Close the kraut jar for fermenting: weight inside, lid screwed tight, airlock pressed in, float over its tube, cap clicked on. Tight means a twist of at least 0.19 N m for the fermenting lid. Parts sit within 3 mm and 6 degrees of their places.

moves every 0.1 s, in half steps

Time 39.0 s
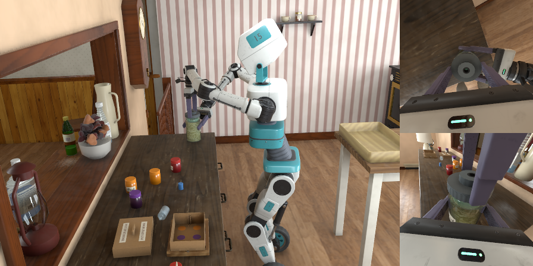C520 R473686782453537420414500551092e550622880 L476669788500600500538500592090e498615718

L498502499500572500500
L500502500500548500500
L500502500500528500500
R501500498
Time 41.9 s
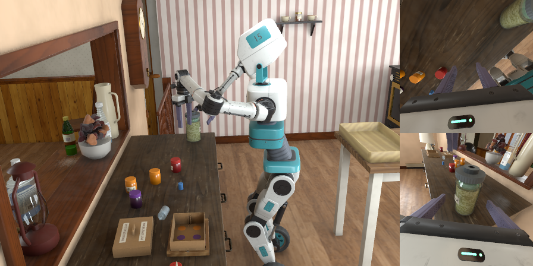C520 R483684800453537420414500551128e567615886 L468663719499600497563503578060e506617660

L485514371483454507500e542500439
L483516370481450509500e544498445
L483514370482450512500e543500450
L483514370483448513500e538514454
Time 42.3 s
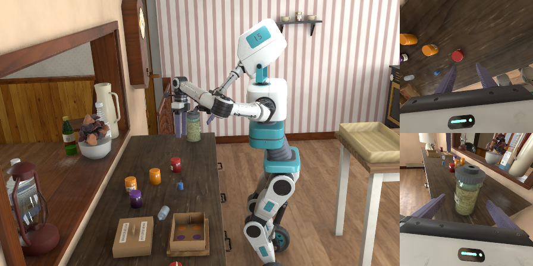C520 R483684800453537420414500551128e567615886 L464667690496598483530517594060e516617647

L482516371484448516500e535520458
L482520371483450517500e535520461
L483518370483450520500
L483518370485450521500
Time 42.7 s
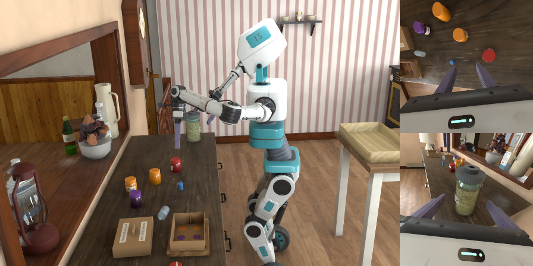C520 R483684800453537420414500551128e567615886 L460671661493595469488530595060e524622638

L482520371484452523500
L482520371484452526500
L482520371486452527500
L482522371486454527500
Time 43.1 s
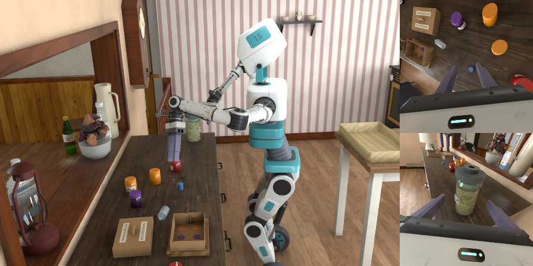C520 R483684800453537420414500551128e567615886 L457675632490589456449533579060e531628632

L482524374486456529500
L482524374485456534500
L482526374485456534500
L480532377487458535500
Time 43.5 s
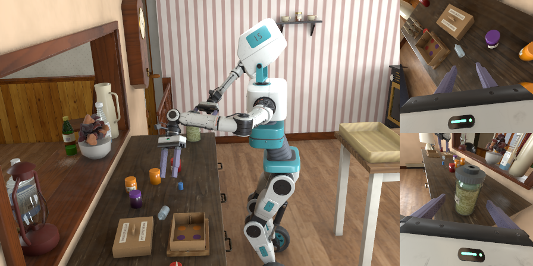C520 R483684800453537420414500551128e567615886 L453681603488581443419525553060e535633629

L481538383486460537500
L485540398488466533500
L485536418491474530500
L488528445494482523500
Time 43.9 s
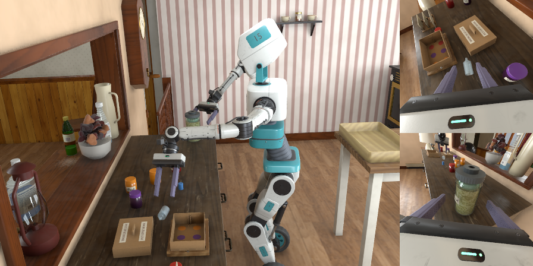C520 R483684800453537420414500551128e567615886 L451689580486573433404506527060e535636628

L492520470495488514500
L494510488
hold
hold
hold
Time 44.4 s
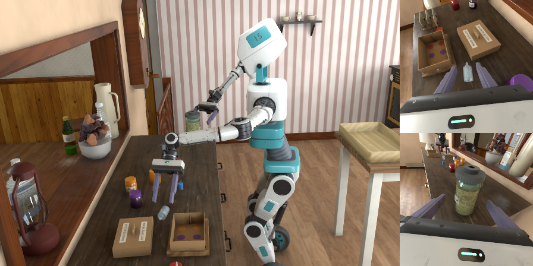C520 R483684800453537420414500551128e567615886 L449692576485571431402501521060e534637629

hold
L500510500
L500520500
L499532502
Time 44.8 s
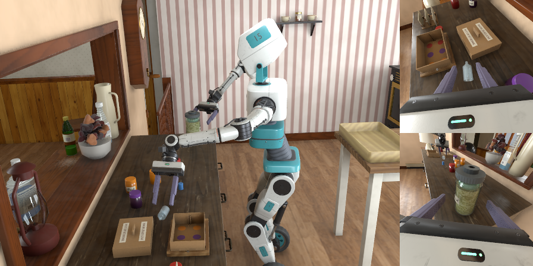C520 R483684800453537420414500551128e567615886 L449695576485571431402500521060e534638629

Re500502500 L499542502e496500502
L499544502
L499538502502502501462
L502526501
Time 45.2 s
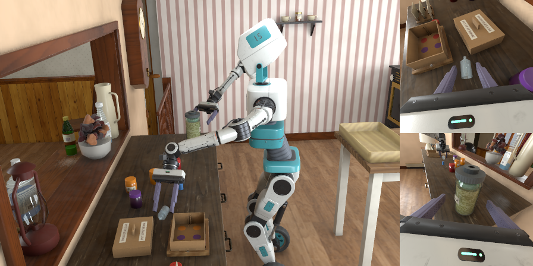C520 R483684800453537420414500551128e567615886 L449704576484571431402500522059e532638630

L503514500500500500500
hold
L499502502
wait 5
L499494502
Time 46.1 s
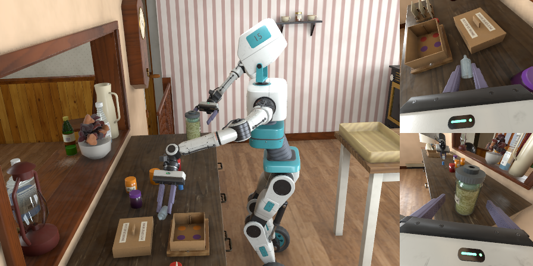C520 R483684800453537420414500551128e567615886 L450705576485571431402500522033e532639630

L500486507
L502472521504500501500
L505460541510500500500
L510456569517498500500
